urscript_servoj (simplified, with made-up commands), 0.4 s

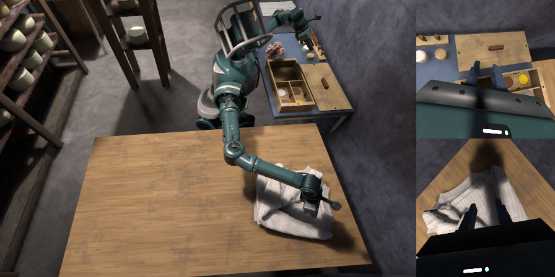R joints 119 77 -113 67 -86 71 -1, 508 -621 138, 43 -8 -90, -18 -98 0, 41. L joints 102 62 -56 128 -95 105 61, 409 248 296, 65 0 -76, -1 -100 0, 26. Torso joints 275. Base. Camera 156 -938 1060, -16 50 -85, 96 27 -3
right: servoj([2.0796, 1.3442, -1.9792, 1.1671, -1.4983, 1.2417, -0.0111])
right: rq_move(161)
left: servoj([1.7846, 1.0772, -0.9706, 2.2336, -1.6562, 1.8311, 1.0686])
left: rq_move(194)
set_torso([0.275])
set_base([0.000, 0.000, 0.0000])

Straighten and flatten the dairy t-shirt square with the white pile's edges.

right: servoj([1.9476, 1.2582, -1.9710, 0.9516, -1.3594, 1.1582, -0.2209])
set_base([0.000, 0.000, 0.0005])
